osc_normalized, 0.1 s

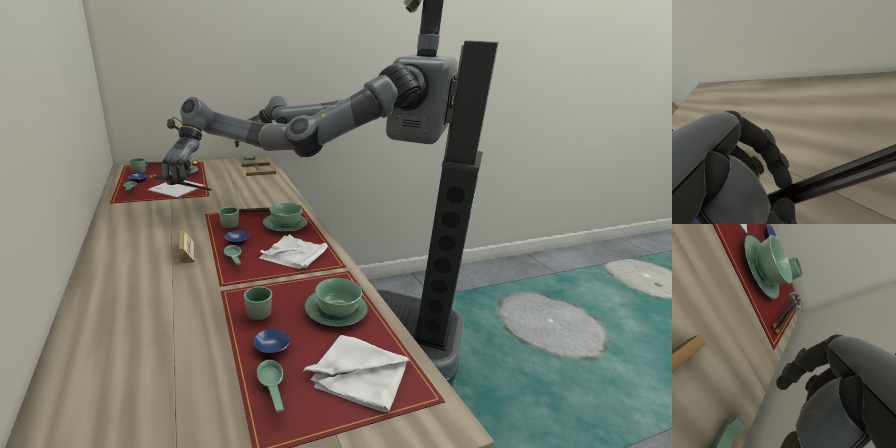R 801 -131 859, 41 -28 -87, 71 70 10, 45, tips 17 4 124, 27 88 125, 6 44 75, -13 41 66. L 651 482 889, 0 0 -100, 12 -99 0, 3, tips 17 -31 108, 25 -55 109, 6 -45 64, -14 -43 56. Base. Camera -177 1406 1319, 30 -85 -42, -93 -35 5

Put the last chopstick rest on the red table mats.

[-0.001, -0.009, -0.013, 0.000, 0.000, -0.014, 0.06, 0.000, 0.000, 0.000, 0.000, 0.000, 0.000, 0.000, 0.000, 0.000, 0.000, 0.000, 0.000, 0.000, 0.000, 0.000, 0.000, 0.000, 0.000, 1.00, 0.000, 0.000, 0.000, 0.000, 0.000, 0.000, 0.000, 0.000, 0.000, 0.000, 0.000, 0.000, 0.000, 0.000, 0.000]
